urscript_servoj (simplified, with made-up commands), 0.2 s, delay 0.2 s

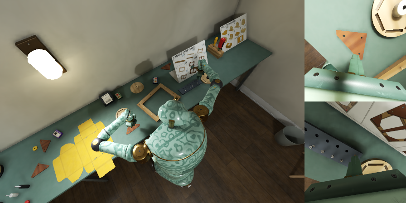R joints 92 71 -86 56 -119 99 -90, 495 -635 828, 0 0 -100, 68 -73 0, 0. L joints 98 50 -91 128 -130 107 86, 415 189 855, 0 1 -100, 68 -74 -1, 0. Torso joints 221. Base. Camera -107 198 1999, 47 -21 -86, -53 -84 -9
right: servoj([1.6059, 1.2479, -1.5019, 0.9715, -2.0820, 1.7256, -1.5626])
right: rq_move(255)
left: servoj([1.7061, 0.8761, -1.5845, 2.2255, -2.2709, 1.8727, 1.4961])
left: rq_move(255)
set_torso([0.221])
set_base([0.000, 0.000, 0.0000])

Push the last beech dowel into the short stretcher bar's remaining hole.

right: servoj([1.5974, 1.2443, -1.5006, 0.9682, -2.0785, 1.7152, -1.5574])
right: rq_move(204)
set_base([0.000, 0.000, -0.0002])
